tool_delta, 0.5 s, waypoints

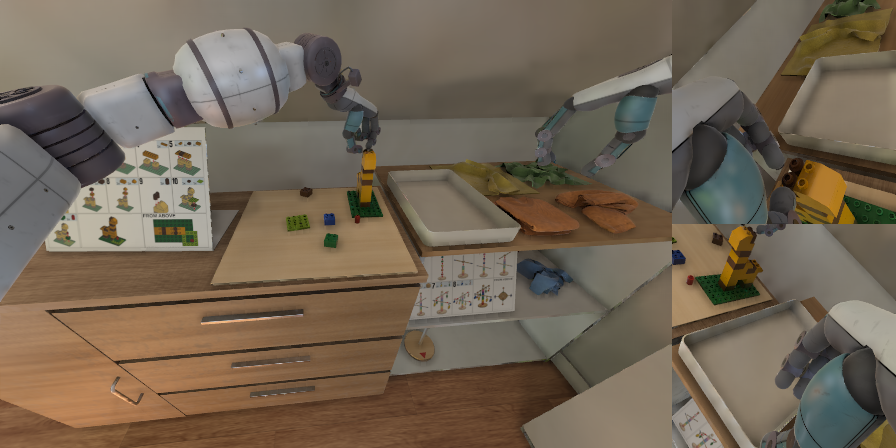R 443 156 415, 0 100 0, -54 0 84, 45, tips 21 25 153, 30 90 154, 6 90 154. L 78 212 638, 12 99 -2, -67 6 -74, 9, tips 24 -36 133, 26 -79 135, 9 -54 90. Base. Camera 1246, 0 59 80, 100 0 0

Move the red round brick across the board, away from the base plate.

R500500500t500500500i500500500 L501499491499499500501t500500500i500500500m500500503 B499500500
